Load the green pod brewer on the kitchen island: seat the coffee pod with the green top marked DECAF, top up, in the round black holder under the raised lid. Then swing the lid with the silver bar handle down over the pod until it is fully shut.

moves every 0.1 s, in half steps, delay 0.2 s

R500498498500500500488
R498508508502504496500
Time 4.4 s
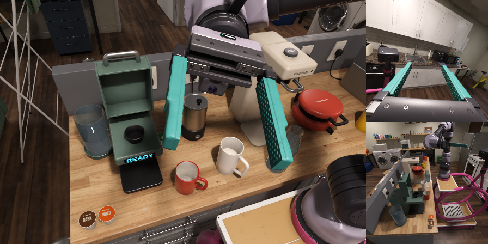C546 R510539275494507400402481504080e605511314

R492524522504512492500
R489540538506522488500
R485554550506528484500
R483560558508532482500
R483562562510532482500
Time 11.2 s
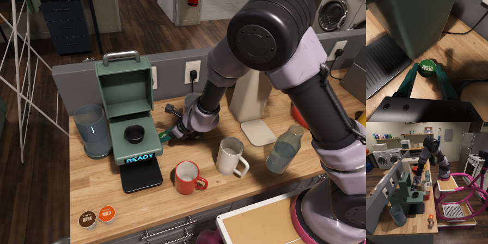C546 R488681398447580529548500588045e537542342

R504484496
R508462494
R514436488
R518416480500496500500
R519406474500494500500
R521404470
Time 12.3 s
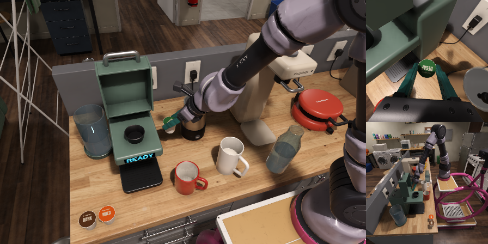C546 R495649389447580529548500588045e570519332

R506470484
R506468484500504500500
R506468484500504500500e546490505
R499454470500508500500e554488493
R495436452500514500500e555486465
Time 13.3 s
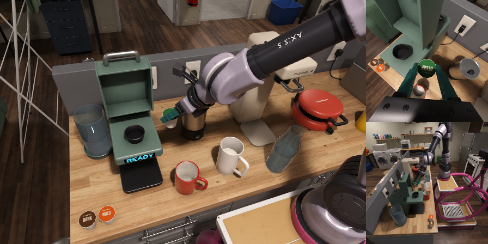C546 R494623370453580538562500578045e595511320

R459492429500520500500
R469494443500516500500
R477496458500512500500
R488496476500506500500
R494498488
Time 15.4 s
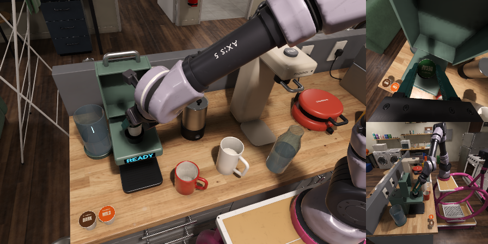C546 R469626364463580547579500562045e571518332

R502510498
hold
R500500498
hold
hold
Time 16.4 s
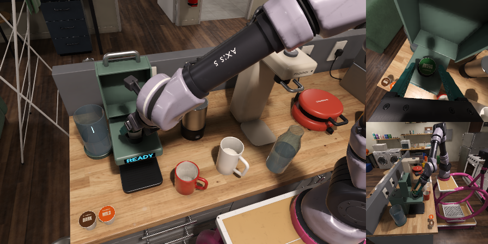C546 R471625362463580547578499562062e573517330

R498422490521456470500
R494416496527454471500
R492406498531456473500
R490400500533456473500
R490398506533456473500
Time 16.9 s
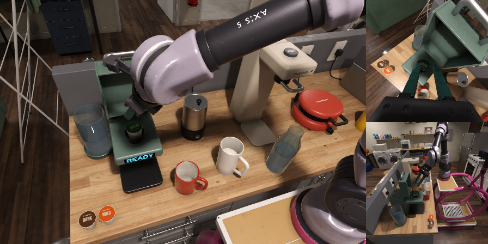C546 R473604358465580549550472582032e584514324

R492406522533458471500
R493420538531458471500
R491442554523460472500
R493462562517466472500
R493482556514474478500
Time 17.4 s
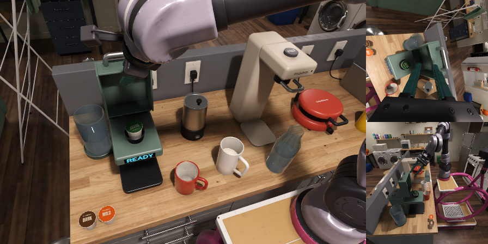C546 R470579362463573557505440580032e588513321

R495490540510482488500
R498494522504492494500
R500496506502498498500
hold
R500500498
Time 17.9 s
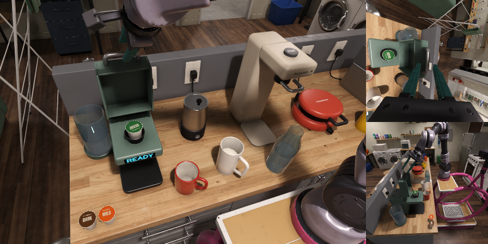C546 R468574375463573557478433571032e587513325

hold
R500498498
R500498498
R494508506
R490520514500498500500
R486526518
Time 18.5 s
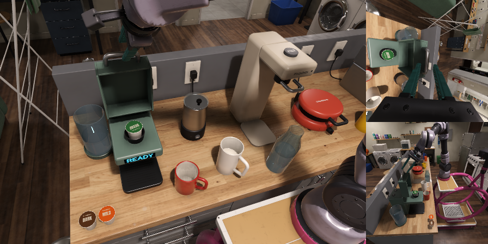C546 R468574375463573558478433571032e587513326

R486524516
R488520512
R494512508
hold
R500500500
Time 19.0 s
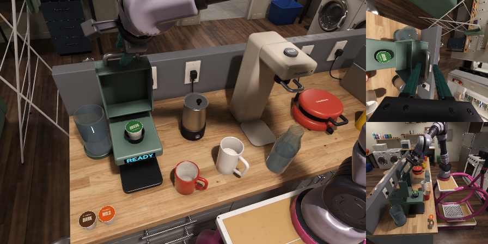C546 R465580379463573557477433570032e583515330

R500498498500498500476
hold
hold
hold
hold
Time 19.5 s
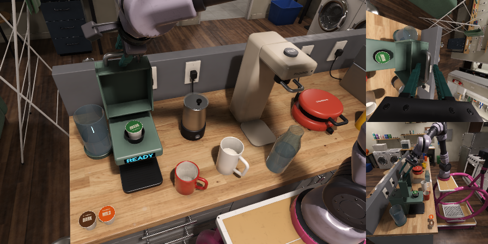C546 R464581380462573557476433570032e582515330

hold
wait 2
R504500488502500500500
R508502476
R513508458504500502500
R519516442506500502500
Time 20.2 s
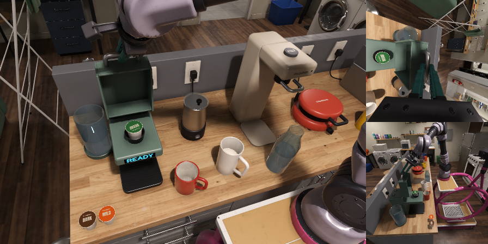C546 R464581379462573557477432570012e583515330

R525530426508500502500
R526542417508500502500
R524554420508500502500
R523562426508500502500
R521572434508500502500
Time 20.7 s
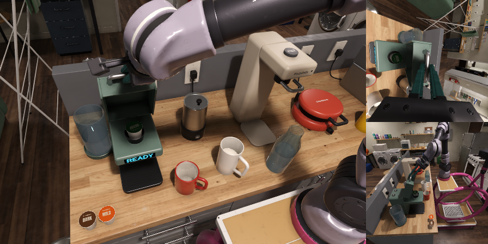C546 R470587364460567562479427565012e587513322

R519580440508500502500
R515586450508500502500
R511588460508500502500e440518521
R507582472506500504500e436522523
R504572482506500504500
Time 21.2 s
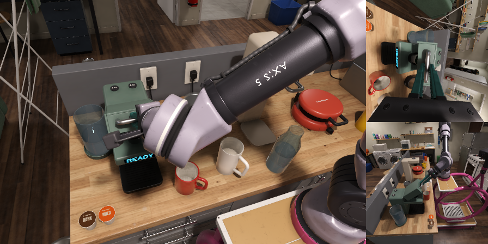C546 R476610346459560569480421558012e576516323

R502558490504500502500
R502546494504500502500
R500534496
R500524498500500502500
R500514498
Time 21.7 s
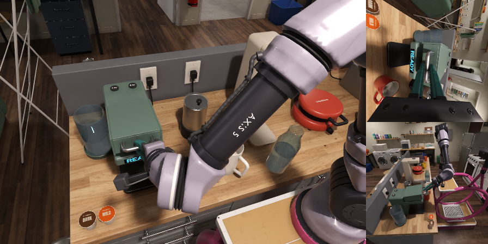C546 R477626343458555572482417553012e564520326

R500508498500500500500
R500504498500500500500
R500504498
R500502498
R500502498
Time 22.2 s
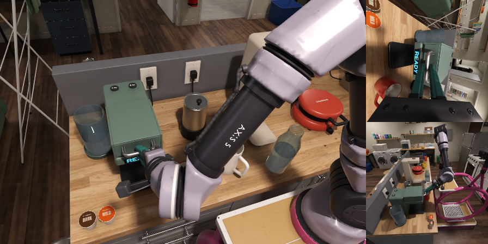C546 R477630343458554572482417552012e560522326

R500502498
R500502498500500502520
hold
hold
hold
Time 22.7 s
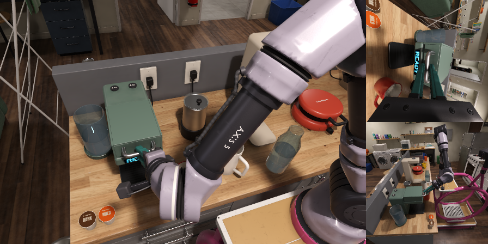C546 R477631343457554573483416552012e559523326

hold
R500498500
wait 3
R510486484
R517474470500500500540
R521456464500500500540
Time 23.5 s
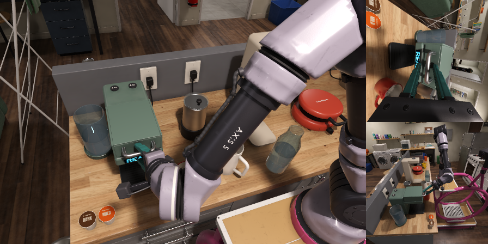C546 R476631343457554572483416552032e560522326

R521444468500500500540
R517444470500500500536
R512452478
R508466486
R506478492
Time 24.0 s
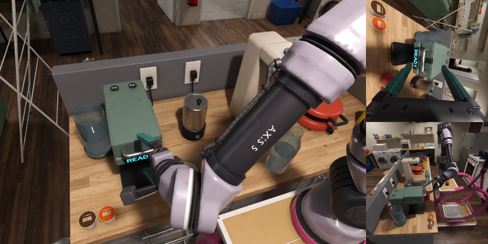C546 R481619335457554572483417552080e572517319

R504488496
hold
R500498498
hold
hold
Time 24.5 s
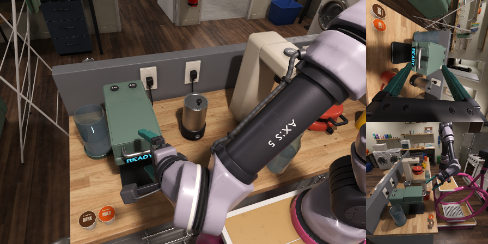C546 R482615333457554572483417552080e575516318

hold
hold
hold
hold
hold
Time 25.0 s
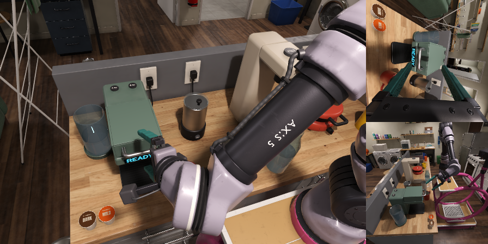C546 R482615333457554572483417552080e574516318

hold
hold
hold
hold
hold
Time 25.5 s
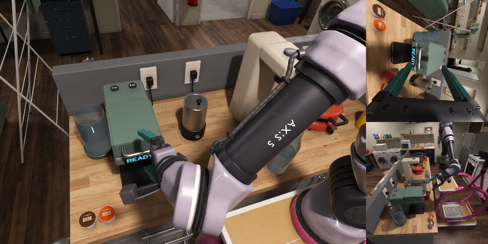C546 R482615333457554572483417552080e574516318

done
